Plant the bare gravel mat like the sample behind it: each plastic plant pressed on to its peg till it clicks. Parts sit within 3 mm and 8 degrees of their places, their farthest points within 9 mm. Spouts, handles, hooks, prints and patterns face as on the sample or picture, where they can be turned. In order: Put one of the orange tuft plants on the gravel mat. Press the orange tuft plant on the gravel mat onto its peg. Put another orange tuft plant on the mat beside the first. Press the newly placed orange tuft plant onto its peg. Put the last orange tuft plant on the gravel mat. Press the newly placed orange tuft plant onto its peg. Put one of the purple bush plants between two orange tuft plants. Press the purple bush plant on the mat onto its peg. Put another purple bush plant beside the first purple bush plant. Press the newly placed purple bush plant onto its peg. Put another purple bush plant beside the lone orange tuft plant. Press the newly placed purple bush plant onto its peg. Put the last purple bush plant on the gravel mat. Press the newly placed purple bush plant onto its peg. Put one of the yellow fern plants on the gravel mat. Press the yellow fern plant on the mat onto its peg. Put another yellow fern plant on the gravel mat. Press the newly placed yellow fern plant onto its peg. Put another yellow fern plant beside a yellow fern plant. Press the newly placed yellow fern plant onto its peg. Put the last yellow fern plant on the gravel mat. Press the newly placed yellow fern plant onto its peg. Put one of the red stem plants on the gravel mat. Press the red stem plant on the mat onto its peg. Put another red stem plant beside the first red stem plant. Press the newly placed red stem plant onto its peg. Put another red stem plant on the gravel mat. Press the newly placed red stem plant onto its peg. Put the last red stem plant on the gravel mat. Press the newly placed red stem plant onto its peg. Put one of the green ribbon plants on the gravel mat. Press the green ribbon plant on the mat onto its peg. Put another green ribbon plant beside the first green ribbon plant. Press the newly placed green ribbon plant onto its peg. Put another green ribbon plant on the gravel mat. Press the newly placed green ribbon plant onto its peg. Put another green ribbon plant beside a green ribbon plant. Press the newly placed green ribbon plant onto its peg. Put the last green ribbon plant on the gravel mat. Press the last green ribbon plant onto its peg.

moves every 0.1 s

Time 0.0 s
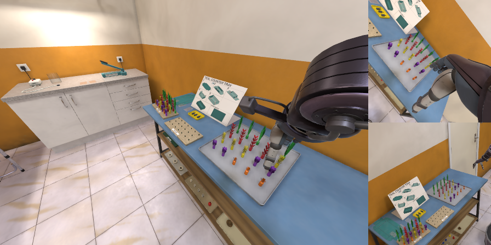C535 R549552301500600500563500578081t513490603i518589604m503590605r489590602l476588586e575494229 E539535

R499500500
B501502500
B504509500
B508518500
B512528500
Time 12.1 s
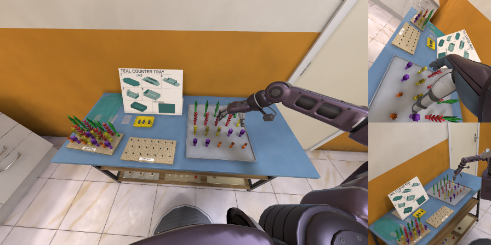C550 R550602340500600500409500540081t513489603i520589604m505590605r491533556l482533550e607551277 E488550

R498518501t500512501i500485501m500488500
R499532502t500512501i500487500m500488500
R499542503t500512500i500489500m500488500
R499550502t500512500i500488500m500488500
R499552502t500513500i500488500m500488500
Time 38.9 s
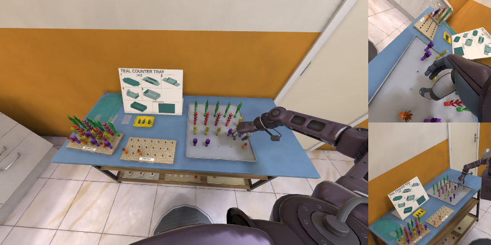C550 R571634338499600500403499525028t512519604i520559605m505560605r492534556l482533550e606560278 E488550

R542514503e498502505
R533516502
R521515502
R512514500
R504509500
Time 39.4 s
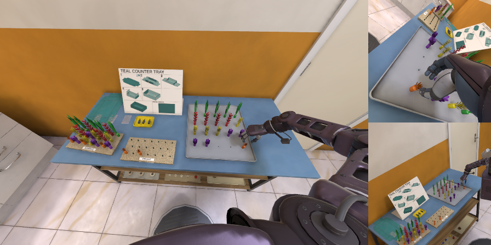C550 R584641339499600500403499524028t512519604i520559605m505560605r492534556l482533550e605562280 E488550

hold
hold
hold
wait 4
R498509500
R498519500
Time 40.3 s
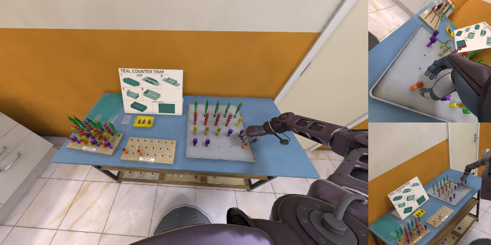C549 R584644339500600500403500525028t512519604i520559605m505560605r492534556l482533550e605563281 E488550

R498525500
R499523500
R499520500
R499516500t500505500i500495500m500494500
R499510499t500511500i500489500m500488500
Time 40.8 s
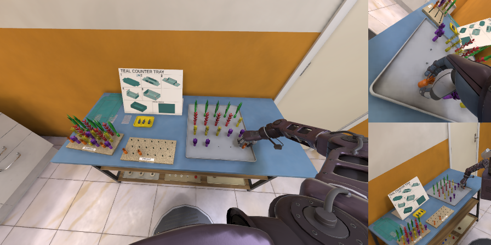C550 R584654339500600500403500525023t512521604i520557605m505557606r492534556l482533550e601570284 E488550

R499505500t500511500i500489500
R499502499t500504499i499498499m500498499r500500499
Rt500499500i500499500m500498499r500500499
Rt501504499i499498500m500497499
Rt501510497i499494499m500494498r500500498l500500498
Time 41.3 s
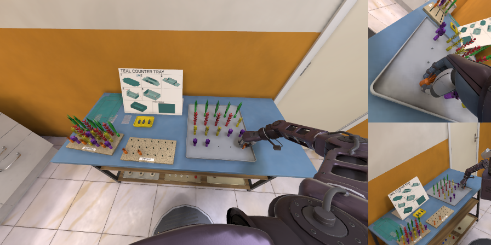C550 R584655339500600500403500525010t513527604i520550606m505549605r492534555l482533550e601571285 E488550

Rt501512497i499494498m500494498r500500497
R499498500t501509497m500496498l501500498
R499490500m500495498r500500498l501500498
R496481499r500500498
R487472498t500509497r500500498l500500498
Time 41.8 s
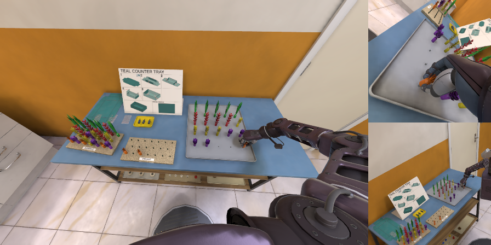C550 R583650339500600500403500525008t513528604i520549605m506548605r492534551l483533547e602569283 E488550

R474467496r500500498l500500498
R459468494t500510497r500500498
R447472493t501510497m499495498r500500498l500500498
R441479492r500501498
R438483492t501511497i499494499m499494498l500501498
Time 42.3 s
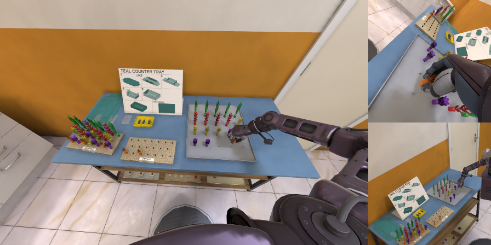C550 R562637337500600500403500524008t513528604i520549605m505548605r492534548l482533544e605562280 E488550

R436486492t501512496i499494498e494497513
R436489492r500501499e490498519
R436491492m500494497l500501499
R436494491
R436495491r499501499
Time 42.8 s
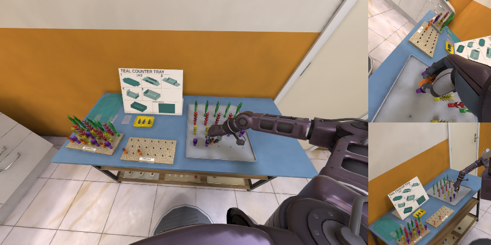C550 R531633333500600500403500524007t513529604i520549605m505548605r492535547l482535543e600562289 E488550

R436497491
R436499492
R436501492e463510535
R436503491
R436505491
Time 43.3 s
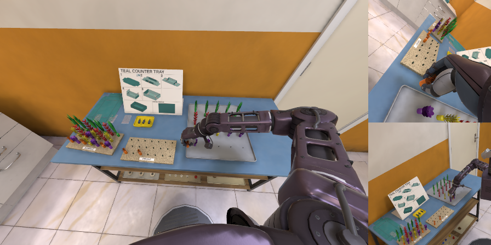C550 R500633329500600500403500524007t513529604i520549605m505547605r491536547l482535543e585566305 E488550

R438509491
R439512492
R445516493
R453519494
R466522494
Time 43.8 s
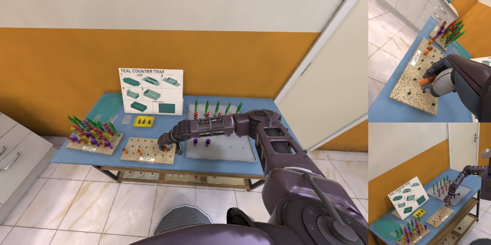C550 R474641326500600499403500524007t513529604i520549605m505547605r491536547l482535543e562577315 E488550

R478522496e477515502
R489519498
R495514499
R498508498
R499503499
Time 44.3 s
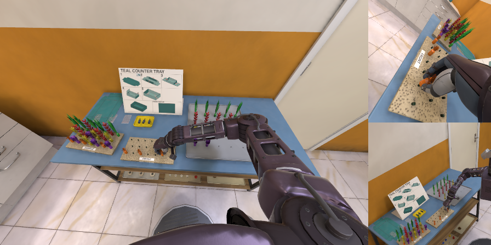C550 R470648326500600500403500525007t513529604i520549605m505547605r491536547l482535543e556582315 E488550

hold
hold
R500501499
R500503500
R500506500
R500508499
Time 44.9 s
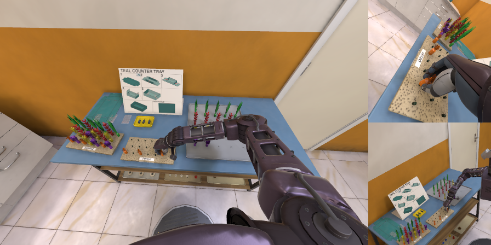C550 R470649326500600500403500524007t513529604i520549605m505547605r491536547l482535543e555583315 E488550

R500507499
hold
R499500499
hold
hold
R499501499t500506498i499497499m500497498
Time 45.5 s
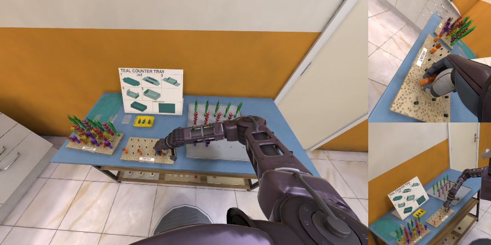C550 R470651326500600500403500525007t513529604i520549605m505548605r491536547l482535543e555584314 E488550

Rt500501500i500499500m500499500
Rt500498500i500502500m500502500
R499498499t500496500i500504500m500504500
R499494499t500491500i500510500m500511500r500500501l500500501
R499488499t500491500m500512500r500498505l500498504
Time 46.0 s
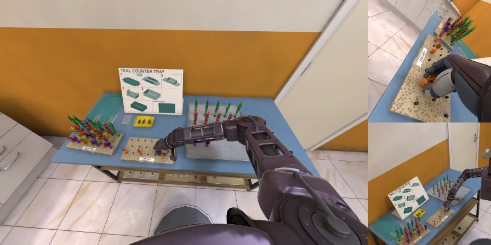C550 R470650326500600500403500525016t512524604i520554605m505552605r491536547l482535543e555584314 E488550

R499482499t500495500i500506500m500508500r500499504l500499503
R500478500t500507500i500495500m500495500r500499508l501498506
R500478499t500506500i500495500m500495500l501499505
R501481498t500506500i500494500m500495500
R500488497t500504500i500494500m500495500
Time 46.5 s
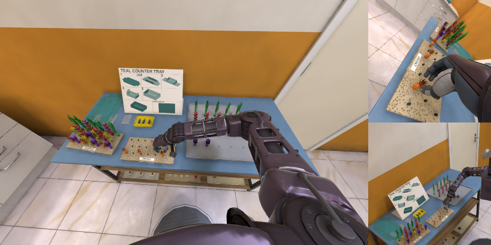C550 R470641326500600500403500525017t512525604i520554605m505555605r491534555l482532550e557579316 E488550

R500494498i500494500
Rt500503500i500494500m500495500
R499500500t500504500m500495500
R499502500t500504500
R499504499t500501499i499498499m500499499
